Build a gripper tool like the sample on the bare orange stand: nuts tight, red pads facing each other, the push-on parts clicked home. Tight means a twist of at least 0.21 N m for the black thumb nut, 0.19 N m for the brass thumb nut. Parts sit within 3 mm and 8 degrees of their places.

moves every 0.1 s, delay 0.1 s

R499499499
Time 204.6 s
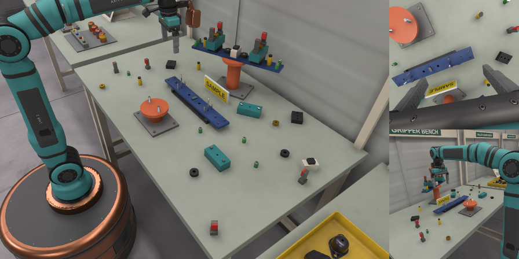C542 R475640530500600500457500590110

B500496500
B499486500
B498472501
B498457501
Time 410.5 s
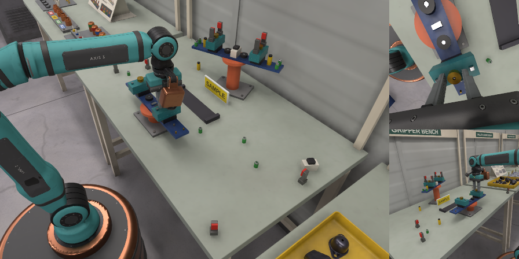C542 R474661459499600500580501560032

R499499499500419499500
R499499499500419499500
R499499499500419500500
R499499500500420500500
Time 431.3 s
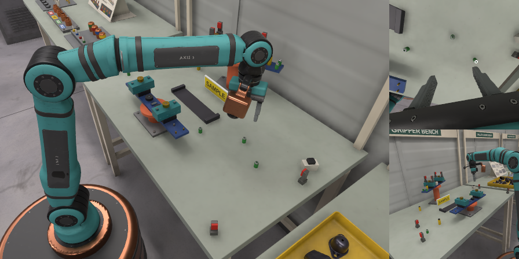C542 R542656436496600491595501468072

R573513474496484500500
R573514475496484500500
R572517475496484500500
R571520475497485499500
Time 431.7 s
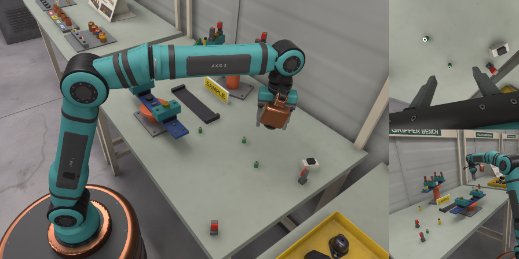C542 R564660428497599488599501484072

R569525476497485499500
R567529477497486499500
R561537479497487499500
R552543482498489499500
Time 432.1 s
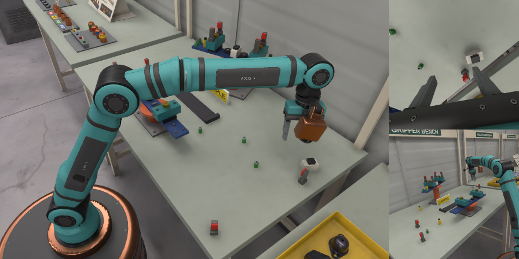C542 R585668421499599485600501499072

R537541488498492499500
R522534493
R510521497
R503511499
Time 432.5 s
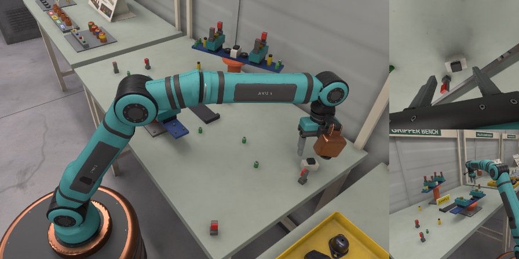C542 R596680417501599483600501507072

hold
hold
hold
hold
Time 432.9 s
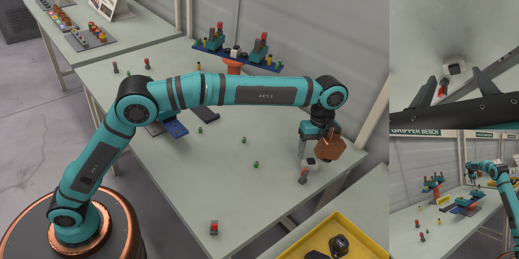C542 R597682417501598483600500508072

hold
hold
R498498501
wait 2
R499503500
R500510499
R500519498
R500526498
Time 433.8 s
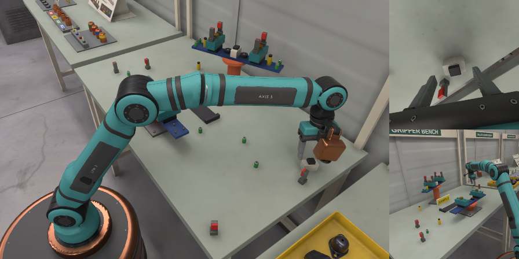C542 R597684417501598483600500508072

R500527499
R499523500
R499516500
R499509500
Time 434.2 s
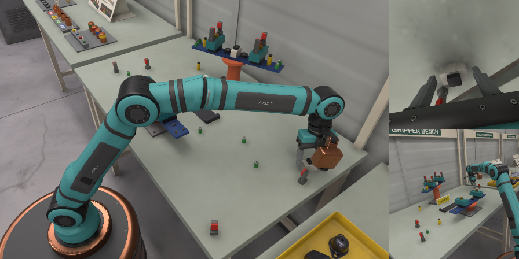C542 R597693416501598483600500508072

hold
hold
hold
R498498501500500500460
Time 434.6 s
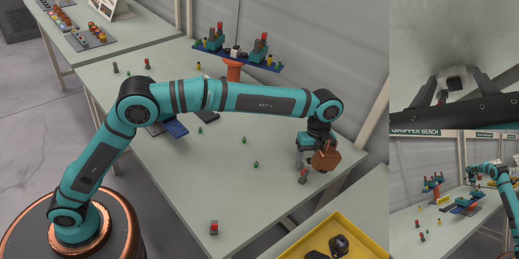C542 R597694416501598483600500508072

R498498501500500500460
R498498501500500500460
R499498500500500500490
R499498500500500500490
R499498500500500500490
hold
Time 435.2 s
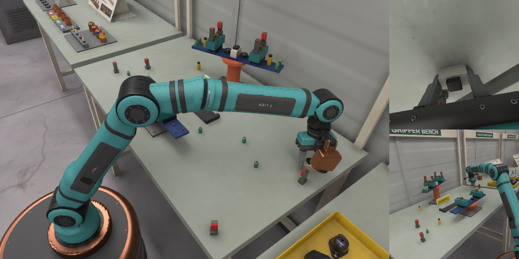C542 R597694416501598483600500508049

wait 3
R499490501
R497480501
R491462504500499500500
R483448508500498500500
R470440514500496500500
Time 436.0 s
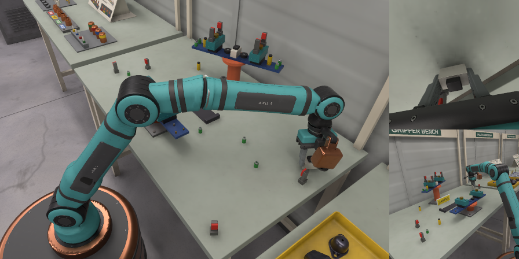C542 R596688417501598483600500508049

R459439519500495499500
R448445524500494500500
R441452527500494500500
R436458529500494500500
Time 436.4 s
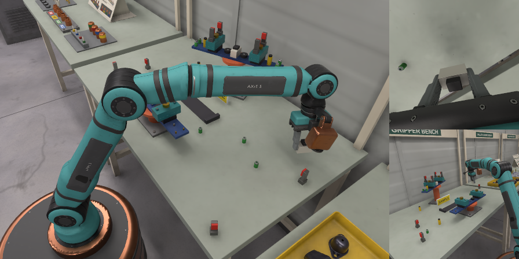C542 R587673421502598483599500512049

R434465530500493500500
R431469532500493500500
R430473532500492500500
R429476533500492501500
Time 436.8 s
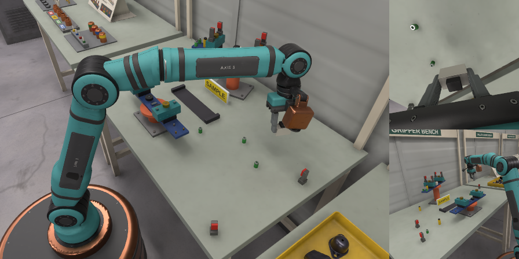C542 R568662430504598483598500519049

R428479533500492501500
R427481534501493501500
R427484533501493500500
R426485534501492500500
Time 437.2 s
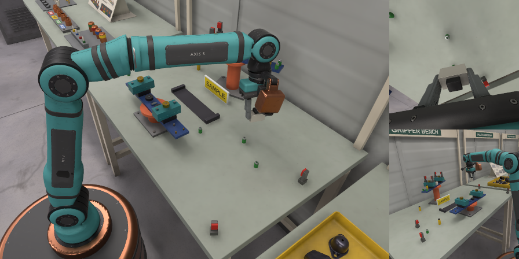C542 R547656439505598483596500527049

R426487533500492500500
R426489534500492500500
R426491534500492501500
R426492534500492501500
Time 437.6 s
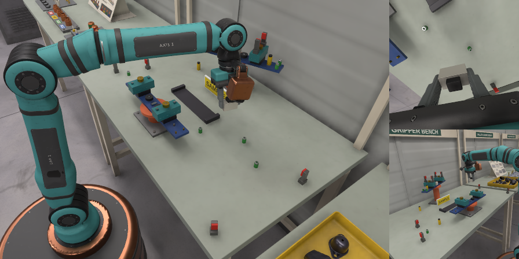C542 R523652451507598483594500535049

R426494533501492501500
R426495533501492500500
R426497533501492500500
R426499534500492500500
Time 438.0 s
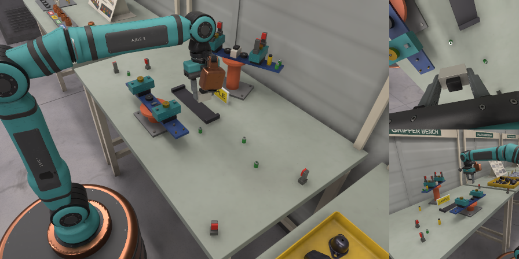C542 R504650459508598484591500542049

R426501534500492501500
R427503534500492501500
R427505533501493501500
R430509532501493501500
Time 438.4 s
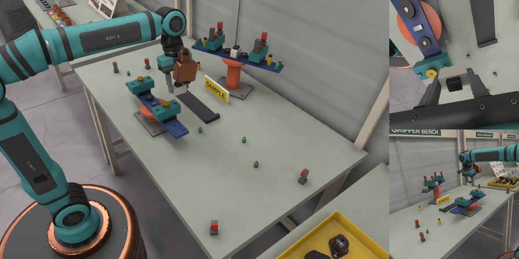C542 R482651469509598484587500549049

R436515529501493501500
R452525522
R469535514
R484541507
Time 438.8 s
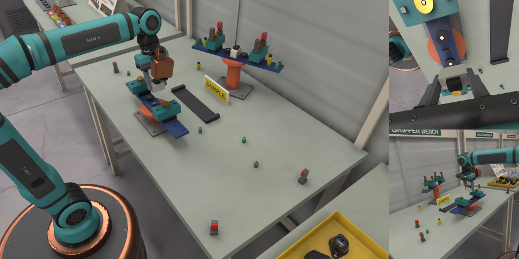C542 R463655478510598485583500555049

R493541503
R497532500
R498522500
R499512500
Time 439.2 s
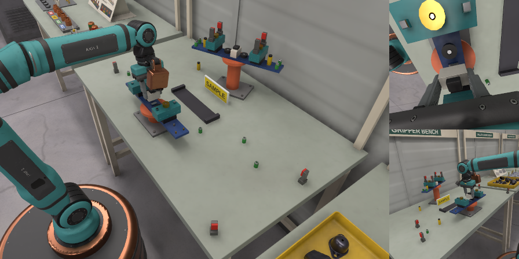C542 R459667480509598486583500556049

hold
hold
hold
hold
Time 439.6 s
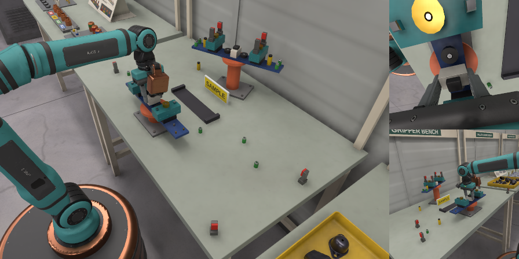C542 R459670480510599486583500556049

hold
hold
R500499499
R500499498
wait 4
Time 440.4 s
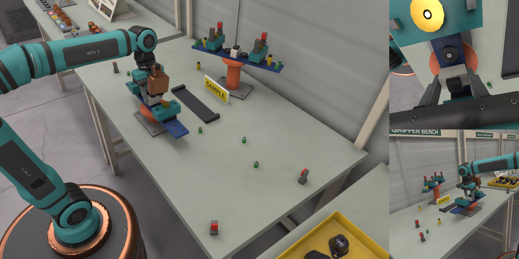C542 R460670480510599486583500556049

R499503500
R499506499
R499510499
R500512499
R500512499
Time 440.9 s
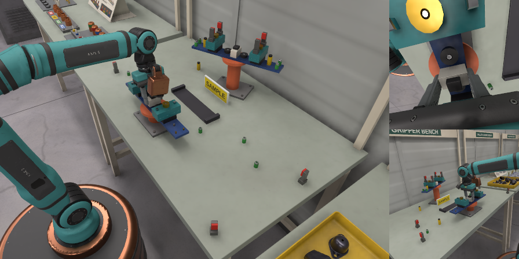C542 R460672480510598486583500556049

R499512499
R499511499
R499510499
R499507499
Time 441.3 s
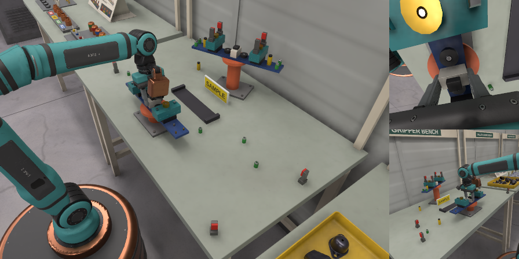C542 R460673480510598486583500556049

R499503499
R499500499
R499497500
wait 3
R498497500500500500510
hold
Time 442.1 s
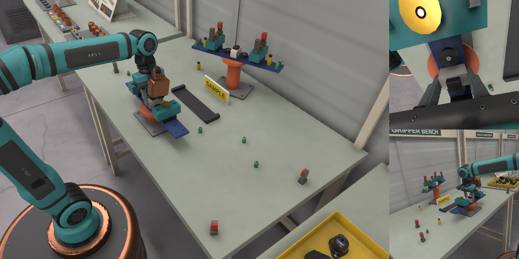C542 R460673480510598486583500556059

hold
R499499499
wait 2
R499491499
R499482499
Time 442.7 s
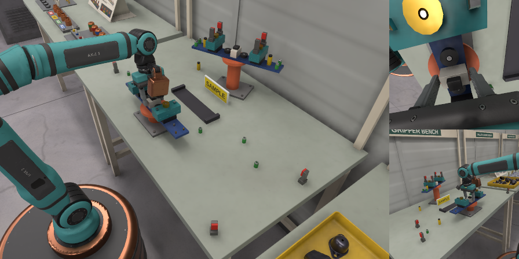C542 R459673480510598486583500556059

R499469500
R498459504500499500500
R493454519501495501500
R487455535502492502481
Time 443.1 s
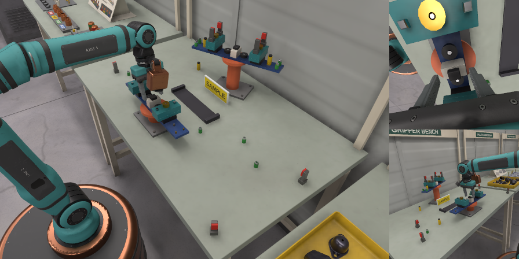C542 R459663481510599486582500557059

R480464553503488503500
R475474564504485503500
R472485571505483504500
R470493574505482504500
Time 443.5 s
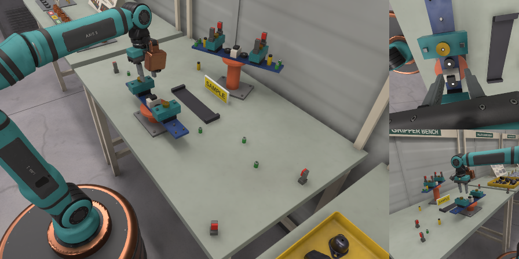C542 R454654495509599489575500566040

R470502576505483505500
R470509576504483505500
R471518574504483505500
R471525572504483505500
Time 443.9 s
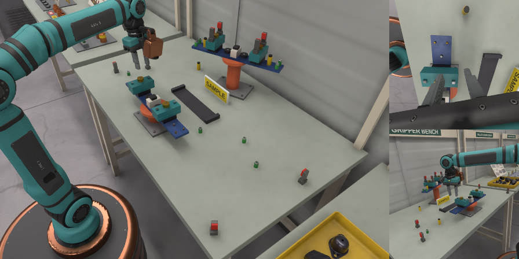C542 R446654517506600494562500578040

R473535567504484505500
R475544561504486505500
R479554550503488504500
R484559539502491503500
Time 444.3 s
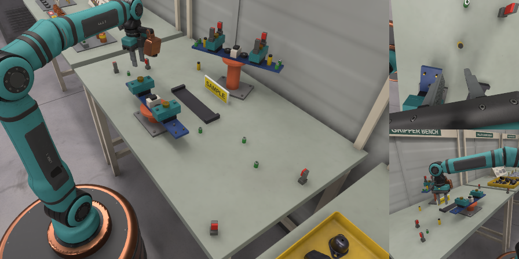C542 R438664537502600498549501587040

R489554525502494502500
R494543514
R497527505
hold
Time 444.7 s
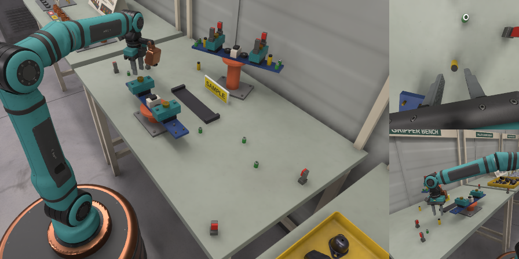C542 R435680546500600500543500590040

R499505499
hold
hold
hold
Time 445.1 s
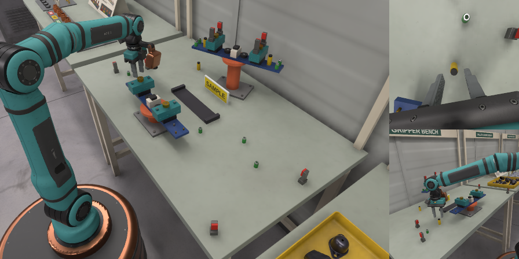C542 R434682546500600500543500590040

R500504499
R500509499
R500518499
R499524498
R499525498
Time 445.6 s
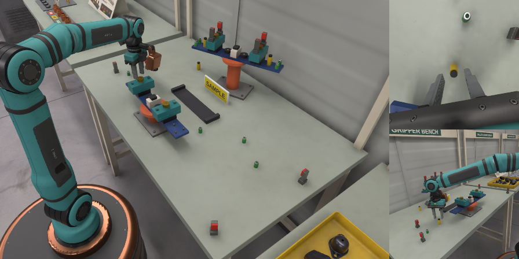C542 R434686546500600500543500590040

R499522498
R500514499
R500508499
R500503499
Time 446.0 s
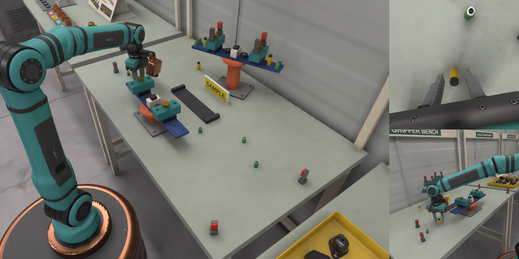C542 R434692546500600500543500590040

hold
hold
R499499499500500500460
hold
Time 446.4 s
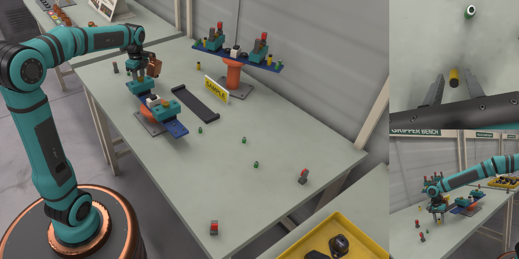C542 R434693546500600500543500590037

hold
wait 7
R500498498
hold
hold
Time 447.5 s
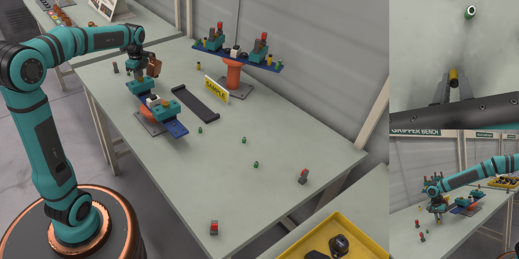C542 R434693546500600500543500590017

R500490499
R500479498
R501460493500501500500
R501445484500503500500
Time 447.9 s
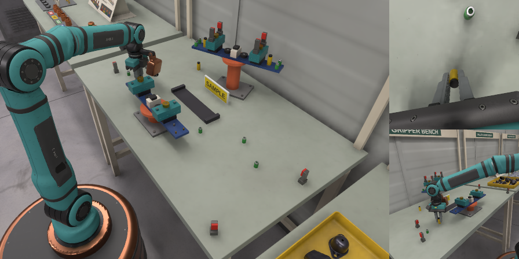C542 R434690546500600500543500590017

R502437471500506500500
R503437457500509500500
R504447443500512500500
R506459433500514500500
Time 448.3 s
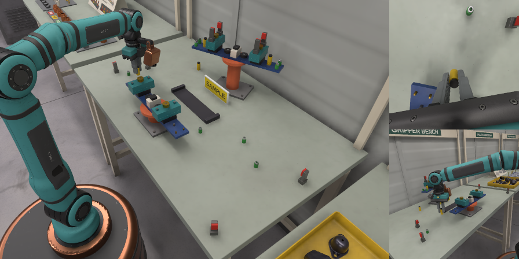C542 R435673538500600500548500588017

R506477428500515500500
R506491430499515500500
R504505446499512500500
R503512465
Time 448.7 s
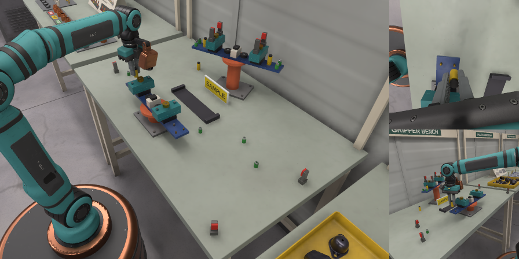C542 R437665517500600501561500579017

R501512482
hold
hold
hold
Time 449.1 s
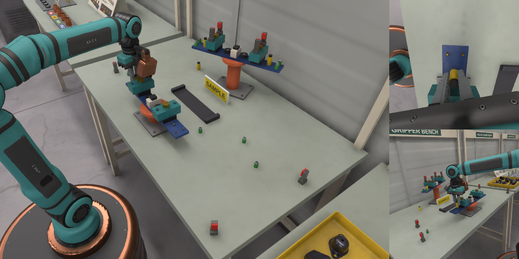C542 R438669511500600500565500576017

hold
R500502500
R500505500
R500508500
R500509499
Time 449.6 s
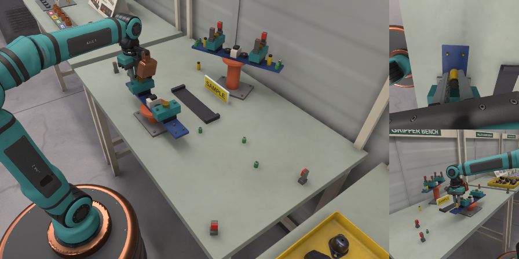C542 R438670511500600500565500576017

R500510499
R500510499
R499510499
R499510499
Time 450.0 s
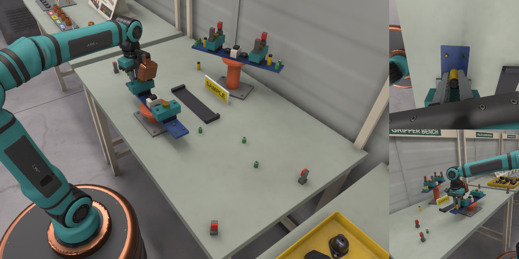C542 R438672511500600500565500576017

hold
hold
R499506499
R499503499
R499500499
R499497499
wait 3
R499496499500500500511
hold
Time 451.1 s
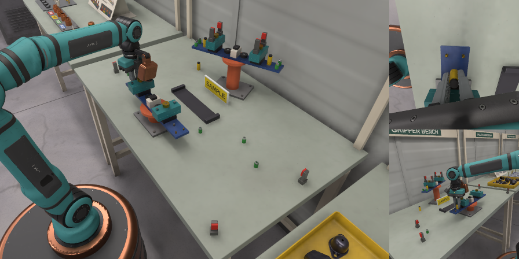C542 R438673511500600500565500576017

hold
R500499499
hold
hold
hold
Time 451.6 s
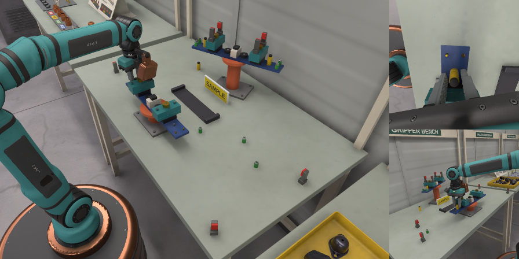C542 R438672511500600500565500576028

R499491499
R499483499
R500474500
R501470503500497500500
R505471509500492501500
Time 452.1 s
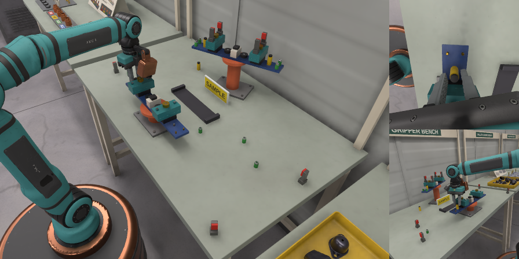C542 R438666511500600500564500577028

R509476517499485501513
R517483531499474502500
R524490544498463503500
R531497555497454503500
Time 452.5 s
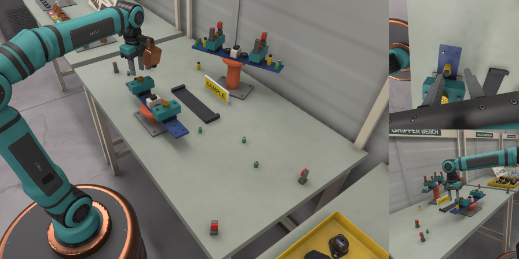C542 R442660518498600499547502588041

R535502561496448503500
R537505564495446503500
R538507565495445503500
R540508564495446502500
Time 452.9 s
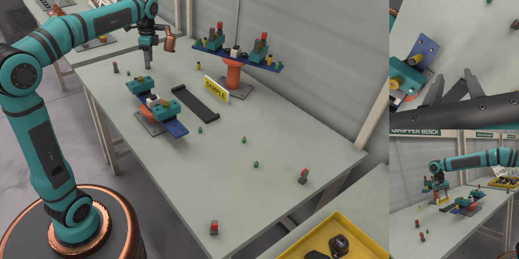C542 R452661535497600493501507600041

R542509563496448502500
R545509560496454503500
R548510558496460503500
R552512554496468504500
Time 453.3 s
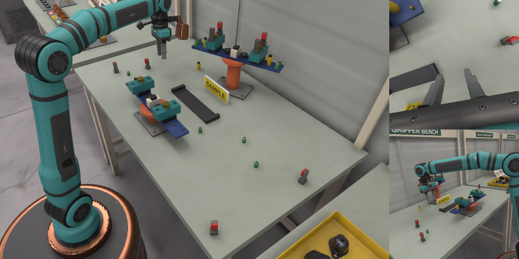C542 R466664556500599487447511584041

R554514551496474505500
R555515547496479505500
R555516543496483506500
R549516535497487505500
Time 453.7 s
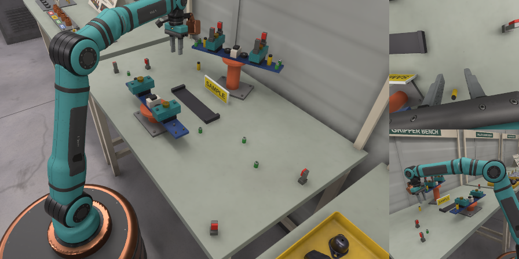C542 R482668571498598482427511567041

R543516527498491505500
R537517518500495504500
R532517512502498504500
R530520507504501504500
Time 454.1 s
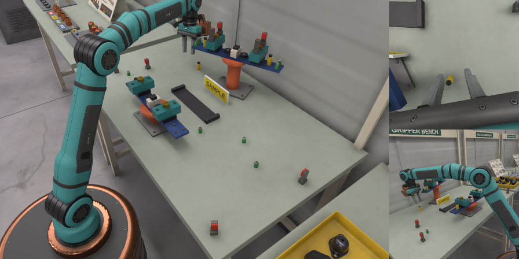C542 R493673578495598480421509561041

R528522504505503505500
R524521502505504504500
R519518500504504503500
R512512499503503502500
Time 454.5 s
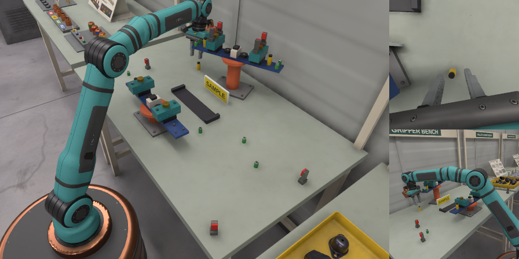C542 R501680580490598484423502563041

hold
hold
hold
hold
